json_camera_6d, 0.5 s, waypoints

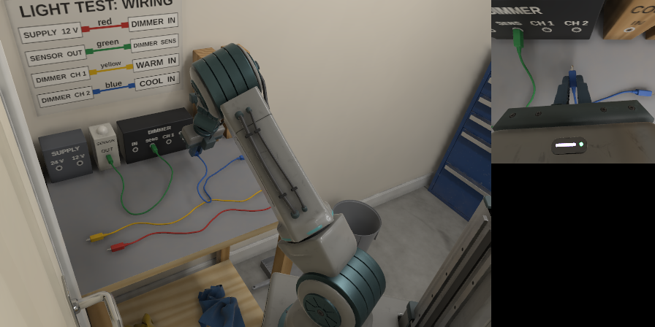R -148 -37 1164, -30 49 81, 82 -31 49, 12. Base. Camera 1616, 8 -78 -62
{"arm": {"position": [-0.148, -0.037, 1.164], "rotation": [-0.493, -0.813, 0.310, 0.815, -0.307, 0.491], "gripper": 0.012}, "base": [0.000, 0.000, 0.000]}

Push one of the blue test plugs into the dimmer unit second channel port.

{"arm": {"position": [-0.166, -0.059, 1.200], "rotation": [-0.415, -0.842, 0.346, 0.868, -0.252, 0.429], "gripper": 0.000}, "base": [0.000, 0.000, 0.000]}
